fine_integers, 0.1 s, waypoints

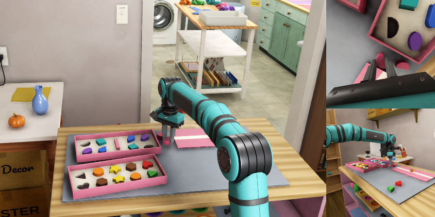R 815 227 48, 0 0 -100, 59 81 0, 24. Base. Camera -559 338 852, 90 -5 -44, -4 -100 4
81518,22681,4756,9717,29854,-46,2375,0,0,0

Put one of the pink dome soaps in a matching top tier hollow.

80672,26668,8654,9714,29842,-9,1491,-20,-6,-1
